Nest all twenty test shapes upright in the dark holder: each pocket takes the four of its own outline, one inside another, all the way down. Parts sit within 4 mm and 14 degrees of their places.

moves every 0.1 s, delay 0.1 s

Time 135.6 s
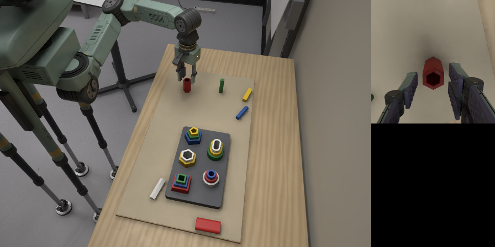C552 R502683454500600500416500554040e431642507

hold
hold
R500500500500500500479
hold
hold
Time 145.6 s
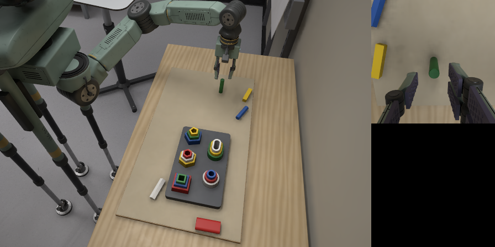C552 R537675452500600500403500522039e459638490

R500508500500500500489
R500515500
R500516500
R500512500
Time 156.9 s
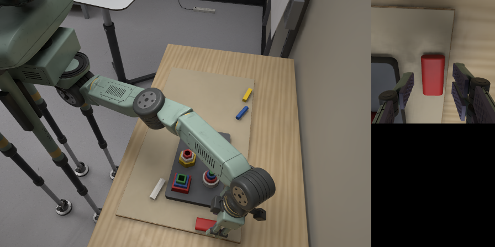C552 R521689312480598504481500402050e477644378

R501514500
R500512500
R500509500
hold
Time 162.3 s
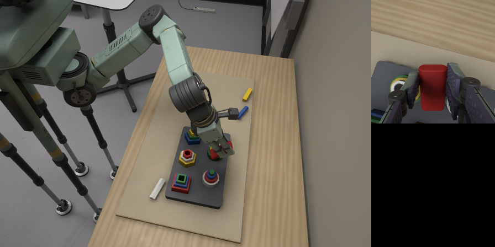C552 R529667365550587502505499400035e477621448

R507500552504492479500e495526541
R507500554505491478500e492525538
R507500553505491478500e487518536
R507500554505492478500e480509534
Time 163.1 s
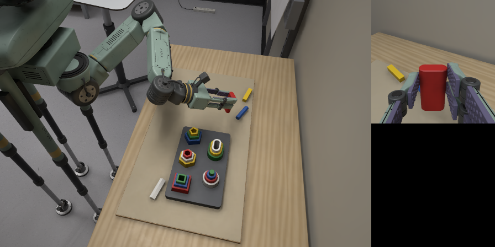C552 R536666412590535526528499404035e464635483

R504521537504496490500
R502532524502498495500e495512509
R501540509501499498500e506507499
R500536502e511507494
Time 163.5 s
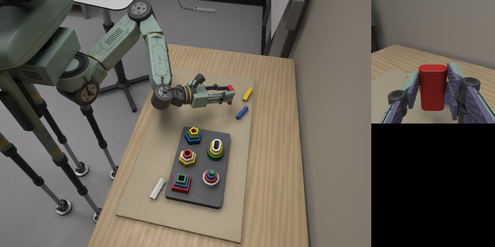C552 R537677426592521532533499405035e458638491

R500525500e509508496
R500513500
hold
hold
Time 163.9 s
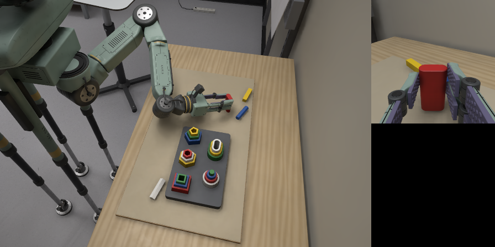C552 R537686426592521532533500406035e462642489

hold
hold
R500502500
R500503500
R500502500
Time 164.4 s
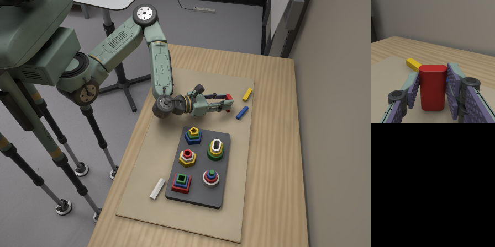C552 R537687426592521532533500406035e462642489

hold
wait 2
R500501500499500500515
hold
R500501500500500500500
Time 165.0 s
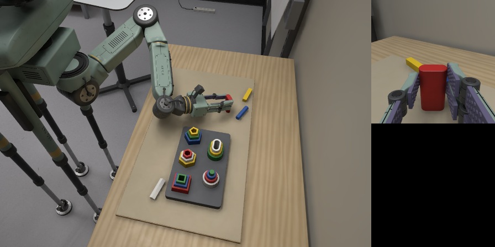C552 R537687426592521532533499406035e463642489

hold
hold
hold
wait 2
R500499500499500504500
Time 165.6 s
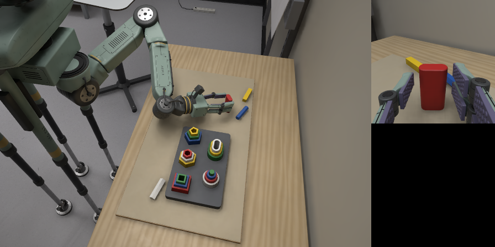C552 R537687426592521532533499406050e463642489

R500498500497500508500
R501497501495500513500
R501496501494500518500
R501495501492500521500
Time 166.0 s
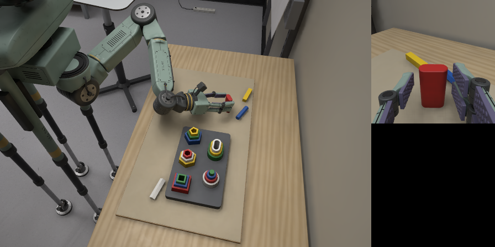C552 R538686426588536531533500406050e459640491

R501495501491500522500
R502496501492500523500
R503496501492500523500
R503496500491500522500
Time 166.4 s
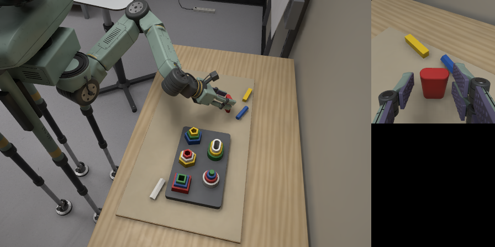C552 R538685426573563526533500406050e456639493

R502497501491500522500
R502497501492500522500
R503497501492500522500
R503497501492500522500
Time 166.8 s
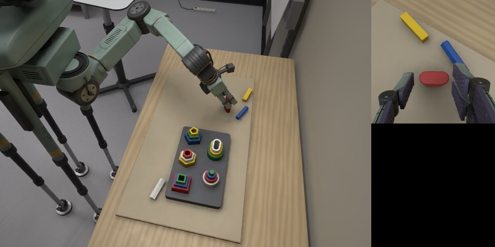C552 R539683427547587516534499406050e459640491

R503498501492500522500
R503498501492500521500
R503499501493500519500
R502499501495500514500
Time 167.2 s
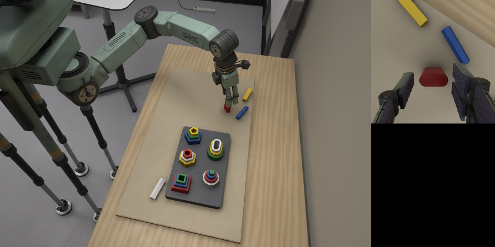C552 R541682427516599505533499406050e467642484

R501500500497500509500
R500500500499500504500
hold
hold
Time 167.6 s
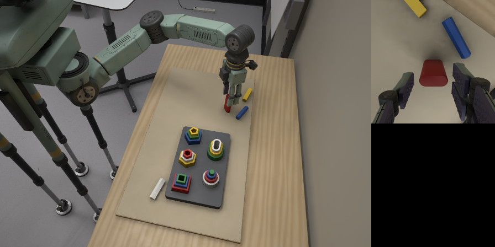C552 R541681427500600499533499406050e471643480

R501500500500500500476
hold
R500500500
hold
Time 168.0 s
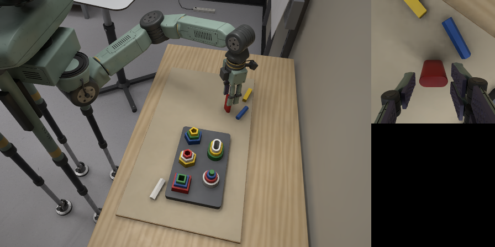C552 R541681427500600499533499406043e471643480

hold
hold
hold
hold
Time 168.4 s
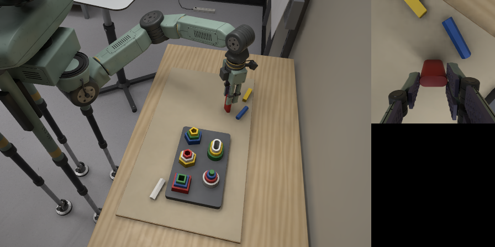C552 R541681427500600499533499406034e471643480

R500500500500500500490
hold
hold
hold
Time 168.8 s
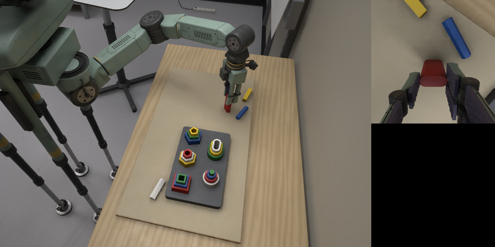C552 R541681427500600499533499406034e471643480

hold
R500492500
R499482497500501500500
R496473487500505500500
R493469476500509500500
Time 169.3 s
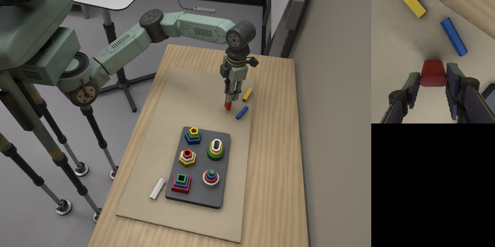C552 R541676426500600499532499405034e471641479

R490475464501512500500
R487482455501515500500
R487487450500516500500
R486490449500517500500
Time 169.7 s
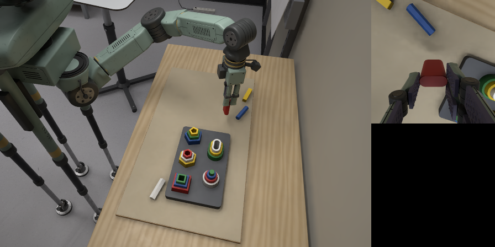C552 R536666409500600500512500401034e474635471

R486490449500517500500
R486490450500516500500
R487492453499515500500
R488495456499513500500
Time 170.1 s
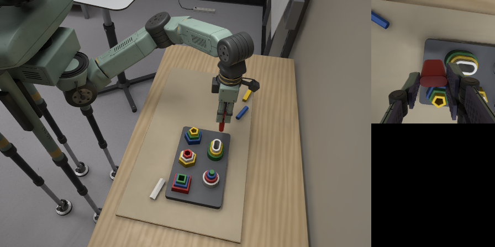C552 R529662387500600501487501401034e480632458

R490500466500508500500
R494504480
R498504491
hold
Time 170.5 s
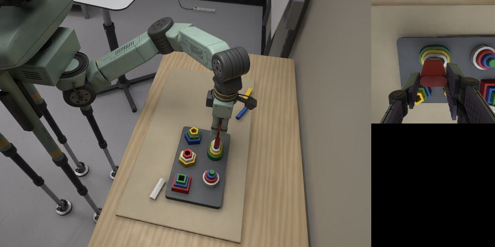C552 R526662375500600501478501403034e483631448

hold
hold
R500501501499501500500
R499503500
R499505500
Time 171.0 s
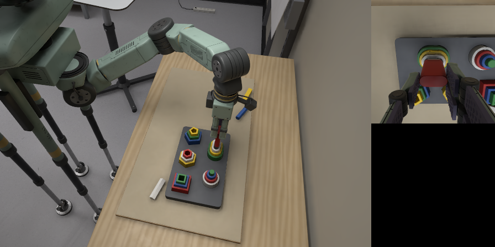C552 R526662375500600500477500403034e483631448

R500506500500501501500
R500506500
R500506500
R500505500
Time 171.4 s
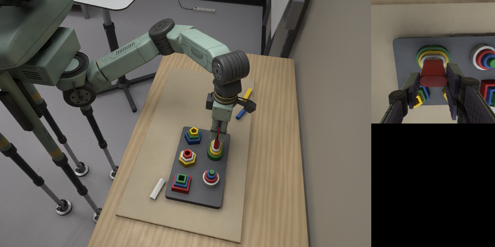C552 R525665374499600500476499403034e483633449

R500505500
R500506500
R500506500
R500505500
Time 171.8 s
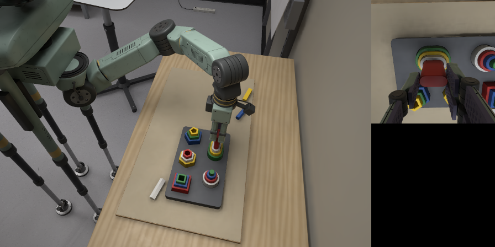C552 R525667375499600500476499403034e484634450

R500505500
R500505500
R500506500
R500506500
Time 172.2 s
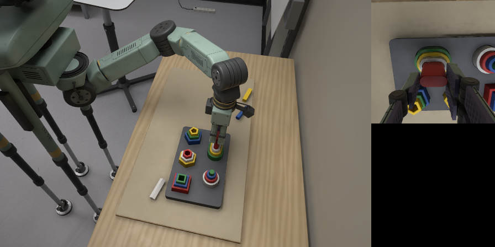C552 R525670375499600500476499403034e484635450

R500506500
R500505500
R500505500
R500505500
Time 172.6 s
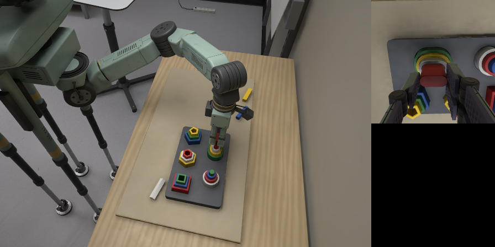C552 R525672374499600500476499403034e484636451

R500506500
R500506500
R500505500e501506502
R500505500
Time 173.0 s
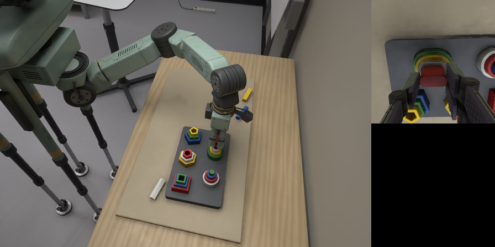C552 R525675374499600500476499403034e485637451

R500506500
R500506500
R500505500
R500505500
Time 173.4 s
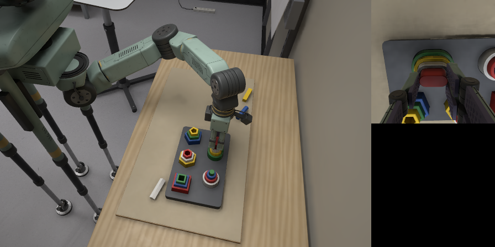C552 R525678374499600500476499403034e485639452

R500505500
R500505500
R500503500
hold
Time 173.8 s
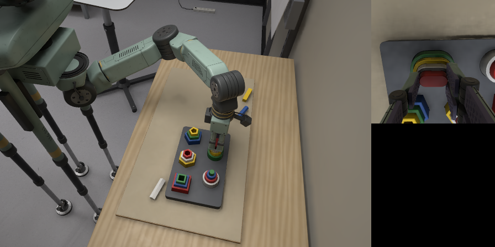C552 R525680374499600500476499403034e485640452

hold
R500501500500500500513
hold
hold
hold
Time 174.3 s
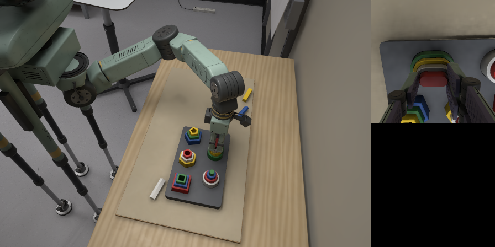C552 R525680374499600500476500403038e485641452

hold
hold
hold
hold
R500491500
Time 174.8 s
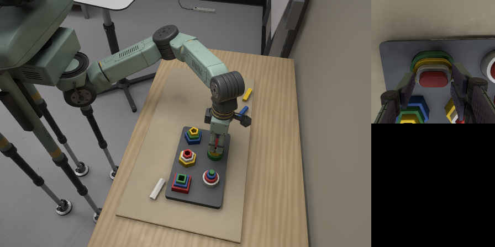C552 R525680374499600500476499403047e485641452

R501484502500499500500
R506483510500496500500
R513487520500492501500
R517496528500486503500
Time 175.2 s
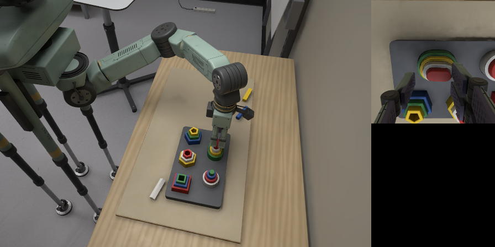C552 R527674377499600500480499402047e484638452

R520503532500480504500
R521507534500476504500
R521509535500475504500
R521510534500476504500
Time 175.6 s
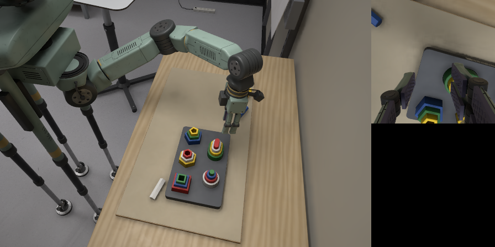C552 R536675391493600498511499401047e483638457

R522510534499476504500
R522509534499476504500
R521509533499476504500
R521509534498475504500
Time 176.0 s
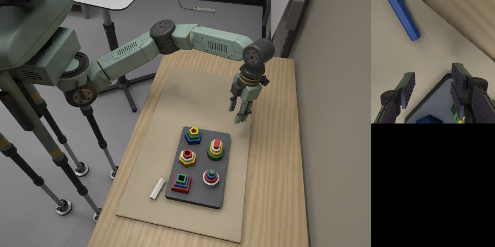C552 R547680408487599492551500414047e482642461

R521510533498476503500
R520511532498479502500
R519512530498482501500
R515512522499489501500
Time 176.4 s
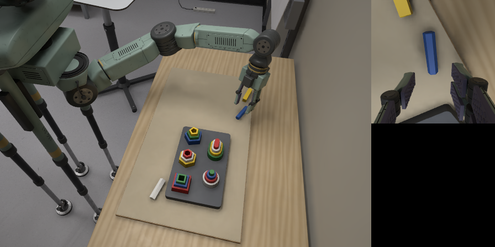C552 R556685422487598484576500435047e482645464

R509512514
R504508506
R501502502500500499500
hold
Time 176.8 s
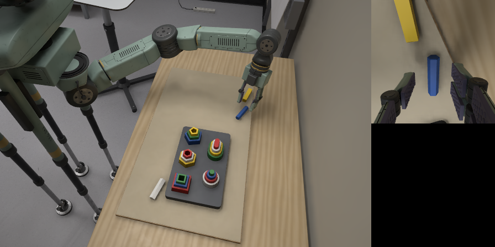C552 R559688426487598483578500438047e483647463

hold
R500505499500500500486
R500510499
R500513500
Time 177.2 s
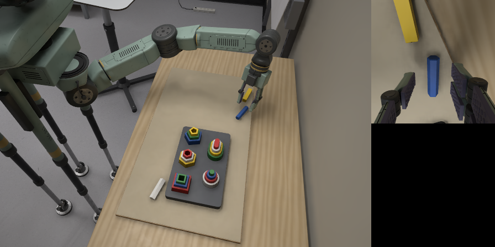C552 R559689426487598483578500438045e483647464

R500514500501501500500
R500512500
R500508499500500500500
R500504500
